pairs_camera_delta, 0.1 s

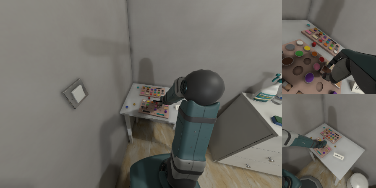R 170 101 837, -12 70 70, 25 -66 71, 9, tips 16 31 124, 15 65 125, 6 45 63. Base. Camera 687, 0 -73 -68

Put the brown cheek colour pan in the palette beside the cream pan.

position x=+7 y=+2 z=+1 rotation rx=+0.0 ry=+0.5 rz=+0.1 grip=-9 thumb thumb_x=+1 thumb_y=+9 thumb_z=-2 index index_x=+2 index_y=-9 index_z=-3 middle middle_x=+0 middle_y=+0 middle_z=+0 | base forward=+0 left=+0 turn_left=+0.0
